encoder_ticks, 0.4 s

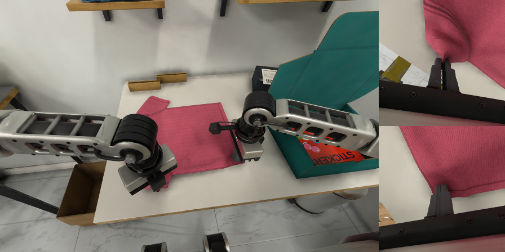R joints 47 51 -67 121 -118 92 -25, 344 -191 794, 0 0 -100, 100 -1 0, 0. L joints 73 27 -96 126 -110 88 127, 280 53 824, 0 0 -100, 45 -89 0, 4. Torso joints 377. Base. Head -8 50. Camera 116 -10 1246, 64 -9 -77, -14 -99 0
2581,2632,1285,3429,702,3100,1761,0,2877,2354,960,3478,796,3054,3491,4,377,0,0,2048,1957,2618

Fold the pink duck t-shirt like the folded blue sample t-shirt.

2587,2635,1284,3433,707,3102,1738,4,2877,2354,961,3479,796,3054,3492,6,377,0,0,2048,1958,2618
